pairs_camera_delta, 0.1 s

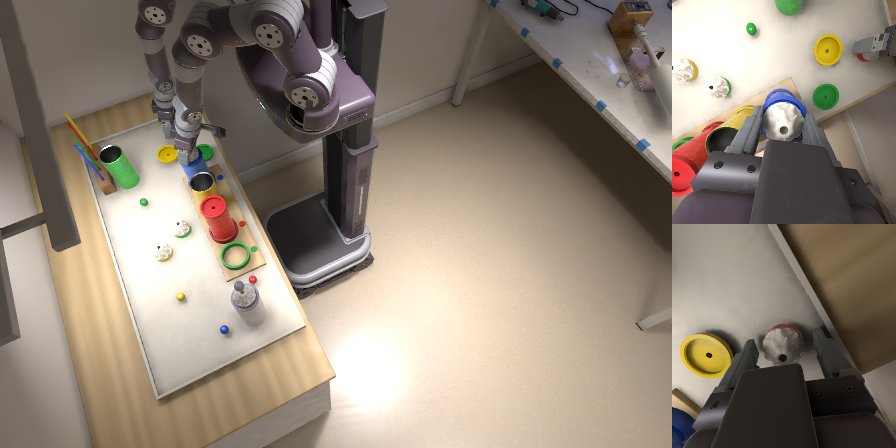R -593 -351 1622, -18 48 86, -6 -88 47, 79. L -447 -216 1364, -30 40 87, 18 -87 46, 57. Base. Camera 2101, 0 -47 -88

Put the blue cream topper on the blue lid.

R: position x=+0 y=+0 z=+0 | L: position x=+0 y=+1 z=+2 rotation rx=+0.0 ry=+0.0 rz=-0.1 grip=-5
